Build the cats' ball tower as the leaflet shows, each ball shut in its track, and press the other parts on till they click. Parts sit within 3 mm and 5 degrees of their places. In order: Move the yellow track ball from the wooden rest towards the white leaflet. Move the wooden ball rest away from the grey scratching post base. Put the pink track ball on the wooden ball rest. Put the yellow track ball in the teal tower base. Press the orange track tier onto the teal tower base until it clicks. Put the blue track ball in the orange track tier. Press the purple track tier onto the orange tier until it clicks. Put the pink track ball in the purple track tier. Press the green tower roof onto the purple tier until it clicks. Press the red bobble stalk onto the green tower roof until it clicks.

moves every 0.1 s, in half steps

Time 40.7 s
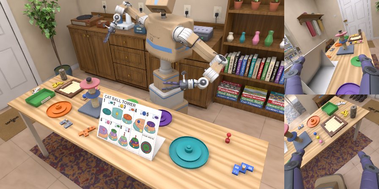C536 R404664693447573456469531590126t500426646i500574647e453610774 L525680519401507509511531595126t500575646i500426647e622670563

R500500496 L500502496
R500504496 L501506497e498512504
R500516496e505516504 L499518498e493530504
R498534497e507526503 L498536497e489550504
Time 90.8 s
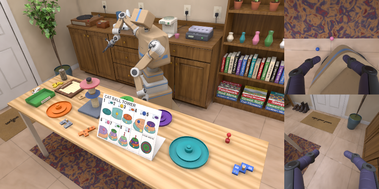C536 R368736817425565513518500598059t500462646i500538646e434652849 L487850638500600500414500551053t500535646i500465647e471730662

R501540499e496546499 L501542499e494542494
R501538499501500499500e496544499 L501540499501500499500e493542496
R503538500e496544499 L503540500e494544497
R503542500e496546501 L501544501e496546499
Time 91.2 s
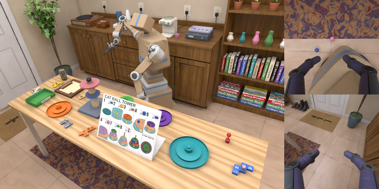C536 R368745817426566514518499598059t500462646i500538646e433662849 L487859638501600501414501551053t500535646i500465647e470739661

R503542500e496548501 L501544501e496546501
R501538499e497544500 L501540499e493544501
R503540497e496546499 L501542499e494546500
R503540500e496546501 L500542500e494546500
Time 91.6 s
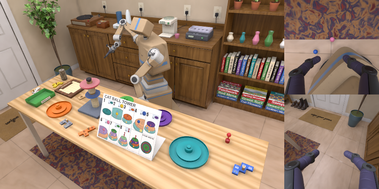C536 R368755817426566514518499598059t500462646i500538646e433672849 L487868638501600501414501551053t500535646i500465647e469749661

R503542500e496548501 L501544501e494546500
R503540500e496548501 L501542501e493546501
R501542499e496548501 L503544500e494548500
R501538499e496546501 L501540499e492544500
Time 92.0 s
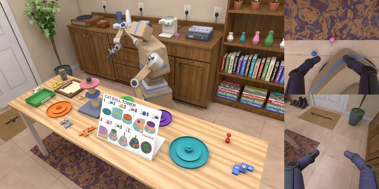C536 R368764817426566514518500598059t500462646i500538646e432682850 L487878638501600501414501551053t500535646i500465647e467758661

R503538500e496548501 L501540499e492546500
R503542500e497550503 L500544500e494548500
R503544500e496552501 L500546500e494548500
R501538499e496548501 L500540500e492546500
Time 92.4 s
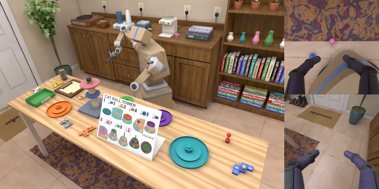C536 R368773817426566514518499598059t500462646i500538646e432692851 L487887638501600501414501551053t500535646i500465647e466768661

R501540499e496548501 L500542500e492546500
R503540500e497548503 L500542500e492546497
R503542500e497552503 L500544500e492546494
R501538499e497550503 L500540500e490544493
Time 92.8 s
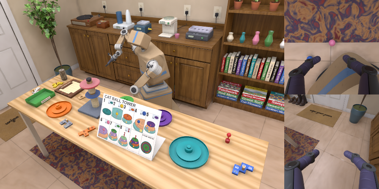C536 R368782817426566514518500598059t500462646i500538646e432702851 L487896638501600501414501551053t500535646i500465647e464777661

R501542501e497552503 L501544499e492546494
R501538501e499550504 L499540499e490546498
R503532500e500544503 L499534499e487542501
R501524499e500536500 L499526499e484538504
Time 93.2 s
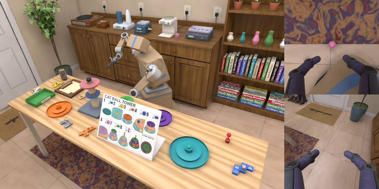C536 R368791817426566514518500598059t500462646i500538646e432712852 L487904638501600500414501551053t500535646i500465647e462787660

R501514499e500528500 L499520499500500503500e489526503
R501506501500500503500e500518503 L497512500e496516501
Re500510503 Le500504500
hold
